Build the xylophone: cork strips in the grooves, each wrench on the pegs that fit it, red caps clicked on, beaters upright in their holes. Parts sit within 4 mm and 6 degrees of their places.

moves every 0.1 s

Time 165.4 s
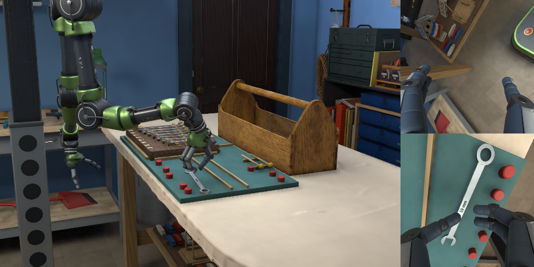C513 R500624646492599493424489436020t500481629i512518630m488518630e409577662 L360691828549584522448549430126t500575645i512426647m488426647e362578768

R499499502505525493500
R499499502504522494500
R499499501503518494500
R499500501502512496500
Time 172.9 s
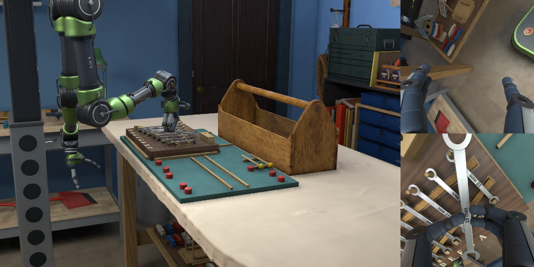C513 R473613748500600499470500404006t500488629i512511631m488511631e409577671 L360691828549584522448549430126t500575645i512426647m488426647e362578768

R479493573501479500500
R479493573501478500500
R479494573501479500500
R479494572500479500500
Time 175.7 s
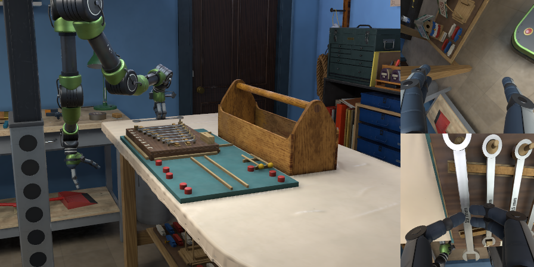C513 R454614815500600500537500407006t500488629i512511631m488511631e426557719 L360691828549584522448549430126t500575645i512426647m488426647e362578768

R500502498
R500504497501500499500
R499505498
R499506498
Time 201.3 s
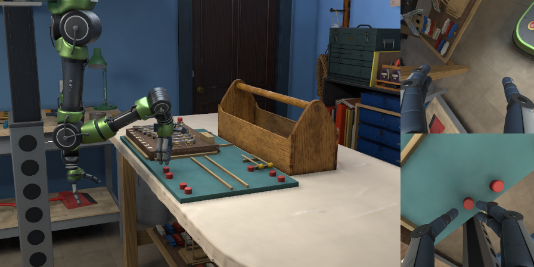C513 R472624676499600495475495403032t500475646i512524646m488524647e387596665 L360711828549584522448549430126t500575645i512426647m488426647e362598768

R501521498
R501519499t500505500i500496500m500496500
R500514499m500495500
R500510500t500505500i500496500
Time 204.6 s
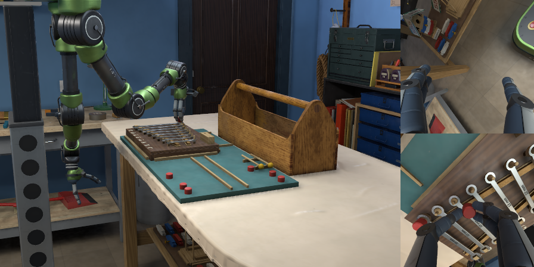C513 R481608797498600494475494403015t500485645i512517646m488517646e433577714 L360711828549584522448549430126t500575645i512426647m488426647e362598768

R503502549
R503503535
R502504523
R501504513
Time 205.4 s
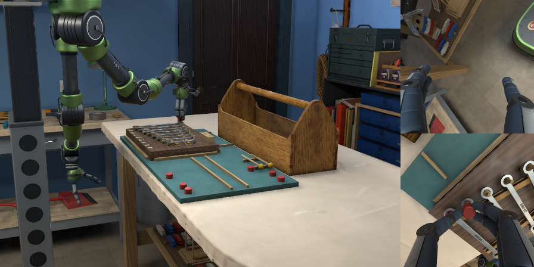C513 R482610814499600495475495403015t500485645i512517646m488517646e436567725 L360711828549584522448549430126t500575645i512426647m488426647e362598768

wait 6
R499499497
hold
hold
hold
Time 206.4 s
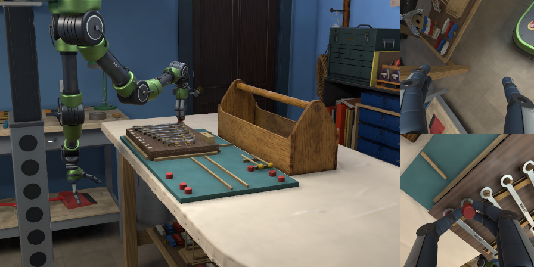C513 R482610813499600495475495403015t500485645i512517646m488517646e436568724 L360711828549584522448549430126t500575645i512426647m488426647e362598768

Rt500510497i500490496
hold
hold
R499500499
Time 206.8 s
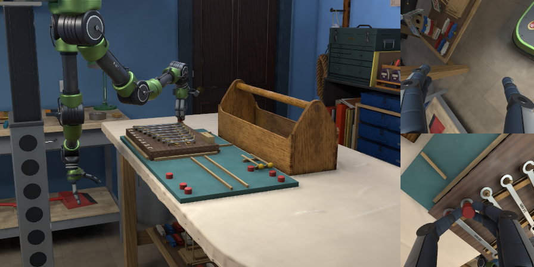C513 R482610813499600495475495403015t500484645i512516646m488516646e436568724 L360711828549584522448549430126t500575645i512426647m488426647e362598768

R499501499
R499502499
R500503498
R500505498
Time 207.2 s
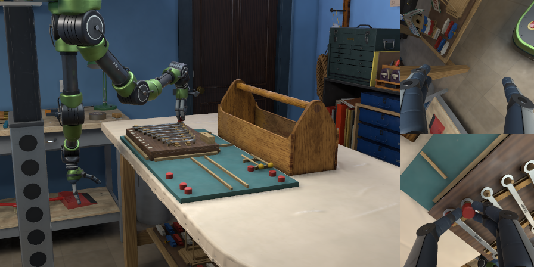C513 R482611813499600495475495403015t500484645i512516646m488516646e436568724 L360711828549584522448549430126t500575645i512426647m488426647e362598768

R500506498t500509497i500493498m500493497
R499506498t500503499i500498499m500497499
R499505499t500499500i500501500m500501500
Rt500498500i500502500m500502500
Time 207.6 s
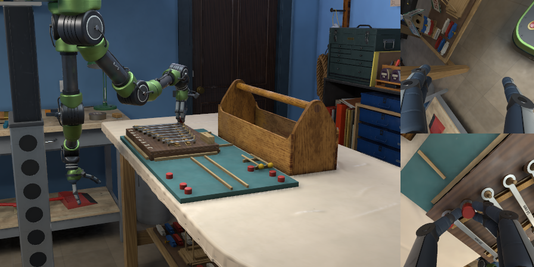C513 R482613813499600495475494403017t500482646i512517646m488516646e436568724 L360711828549584522448549430126t500575645i512426647m488426647e362598768

R500499499t500497500i500503500m500503500
R500490498m500503500
R499482497
R498478493t500498500i500500501
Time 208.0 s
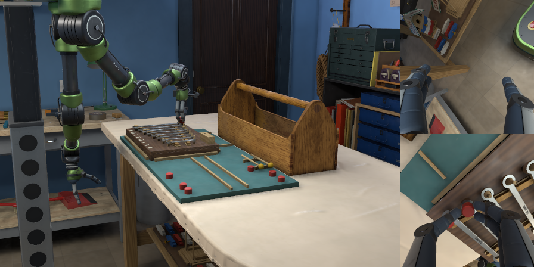C513 R482611813499600495475495403023t500480646i512520646m488520646e436568724 L360711828549584522448549430126t500575645i512426647m488426647e362598768

R496480488m500501500
R495486484i500501500
R495492482
R496499485i500501500
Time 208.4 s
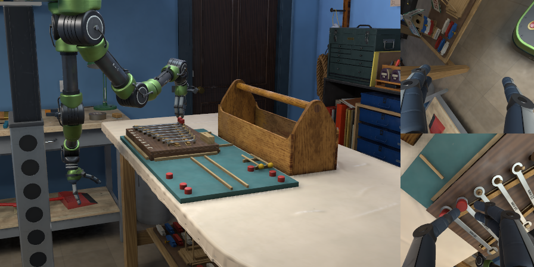C513 R481606809499600495475495403025t500478646i512520646m488520646e435570722 L360711828549584522448549430126t500575645i512426647m488426647e362598768

R497504490
R498507495
R499510497
R499512498
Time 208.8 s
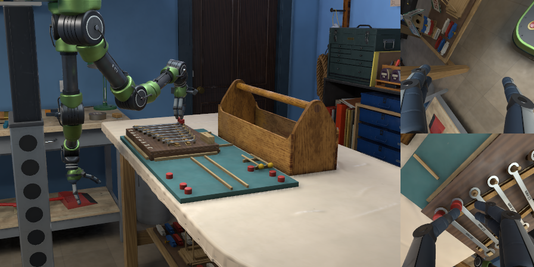C513 R480608807499600495475495403026t500478646i512521647m488520646e435572720 L360711828549584522448549430126t500575645i512426647m488426647e362598768

R500515498
R500516498
R499519497
Rt500497501
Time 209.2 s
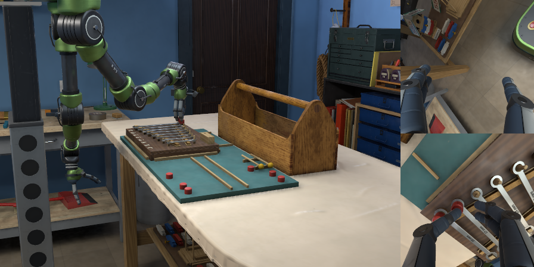C513 R480610808499600497475497403023t500481644i512521647m488520646e434572720 L360711828550584522448549430126t500575645i512426647m488426647e362597768

R499515496t500495502
R499506495t500494503
R499496495t500493504
R499488495t500492504
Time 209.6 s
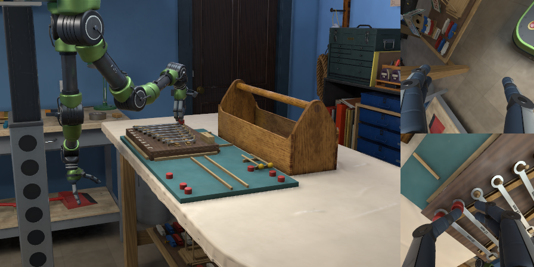C513 R480610808500600497475497403023t500481643i512521647m488520646e434573719 L360711828550584522448549430126t500575645i512426647m488426647e362598768

R500483497
R500483498t500495502
Rt500501499
Rt500503499
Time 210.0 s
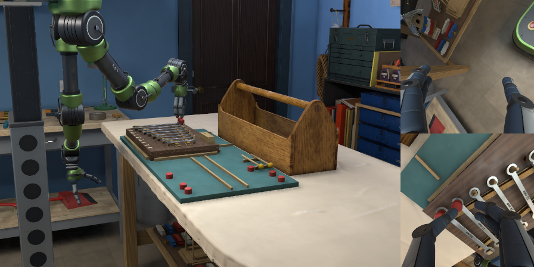C513 R480606807499600495475495403029t500474647i512521647m488520646e435572720 L360711828549584522448548430126t500575645i512426647m488426647e362598768

hold
Rt500502499
hold
R499500493t500498499i500503500m500503500
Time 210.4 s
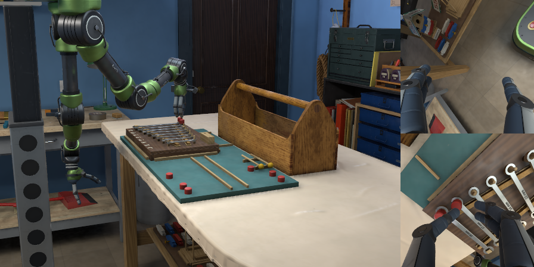C513 R480606807499600495475495403026t500478645i512521647m488521646e435572720 L360711828549584522448549430126t500575645i512426647m488426647e362598768

R499500483500501500500t500497500
R498500466500502500500
R498501449
R498502435500503500500m500501500
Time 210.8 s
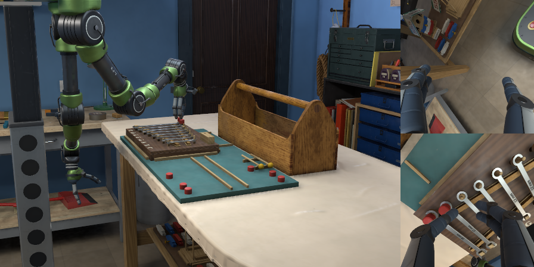C513 R480606797499600495474495404032t500475645i512524647m488523646e433577715 L360711828549584522448549430126t500575645i512426647m488426647e362598768

R497503427500503500500
R497504423500503500500
R497505422500503500500
R497505421499503500500
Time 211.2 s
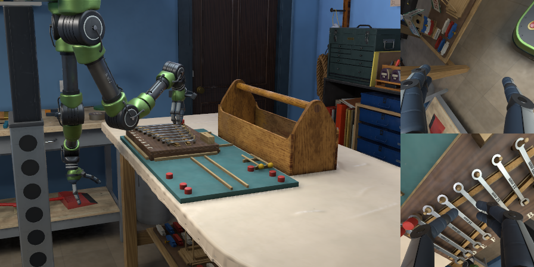C513 R479607773499600496470496405032t500475645i512524647m488524646e428587699 L360711828549584522448549430126t500575645i512426647m488426647e362598768

R497505421499503500500
R497505421499503500500
R497505421499503501500
R497505421499503501500
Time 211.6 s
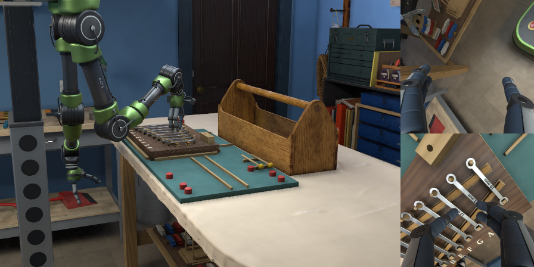C513 R479609749499600496467495406032t500475645i512524647m488524646e421594683 L360711828549584522448549430126t500575645i512426647m488426647e362598768

R497506421499503500500
R497506421499503500500
R497506421500503500500
R497506422500503500500
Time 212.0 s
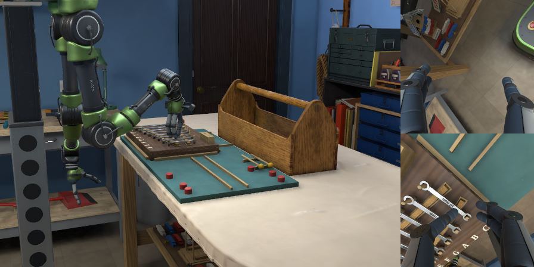C513 R478611724498600496464495407032t500475645i512524647m488524646e411597670 L360711828549584522448549430126t500575645i512426647m488426647e362598768

R497507422499503500500
R497508422499503500500
R497508422499503500500
R497509423499503500500
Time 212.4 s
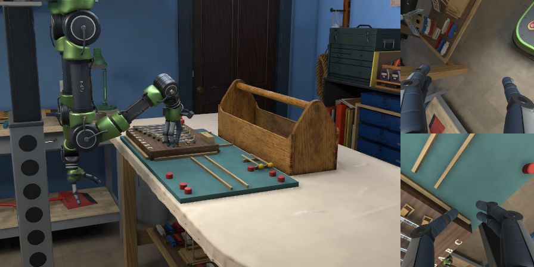C513 R478614700498600496461496408032t500475645i512524647m488524646e400598663 L360711828549584522448549430126t500575645i512426647m488426647e362598768

R497509423499503500500
R497510423499504500500
R497511423
R497513429499503500500
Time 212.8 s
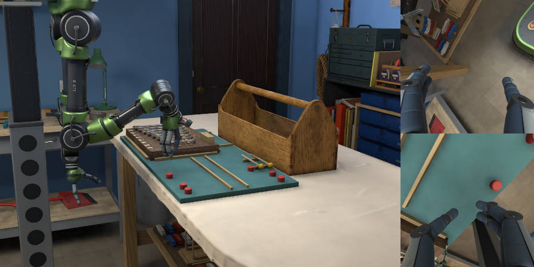C513 R477617676498600496458495410032t500475645i512524647m488524646e393597664 L360711828549584522448549430126t500575645i512426647m488426647e362598768

R498513438499502500500
R499512452499502500500
R499511466
R499509478
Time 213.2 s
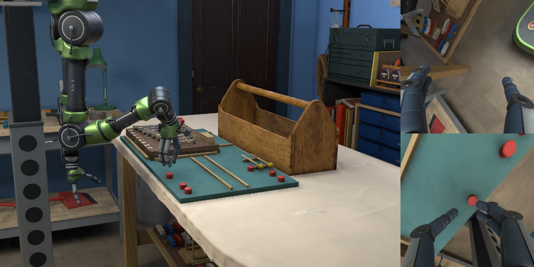C513 R476621661498600496456495410032t500475645i512524647m488524646e392597667 L360711828549584522448549430126t500575645i512426647m488426647e362598768

R499507487
R499505493
R500503497
hold
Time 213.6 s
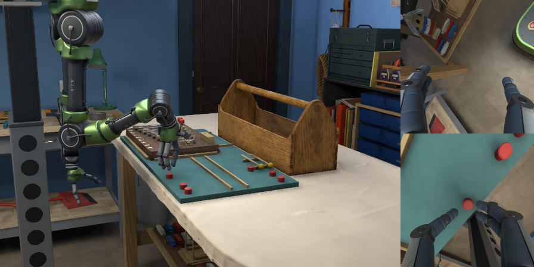C513 R476622658498600495456495410032t500475645i512524647m488524646e392597667 L360711828549584522448549430126t500575645i512426647m488426647e362598768

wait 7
R499500500
R499500501
hold
hold
